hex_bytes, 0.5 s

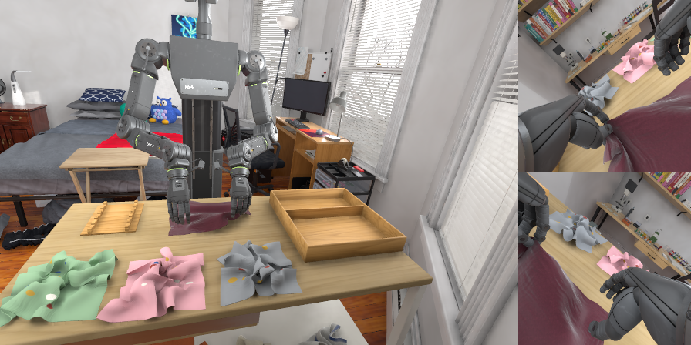R -194 445 708, 8 100 4, 25 2 -97, 45, tips 10 10 103, 20 68 106, 3 68 106, -11 68 102, -23 69 92. L -45 443 746, -6 99 -11, -25 9 97, 0, tips 17 -44 100, 19 -52 106, 4 -31 102, -10 -39 102, -23 -40 92. Base. Camera 499, 3 37 93, 100 -8 0

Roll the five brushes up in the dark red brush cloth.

87486D7B08998BC82973680A80C7FF7F47FF8017FF7FF7F48008008008008008007EE86C7688708B3815FFF800800800800800800800800800800800800800800800800800800
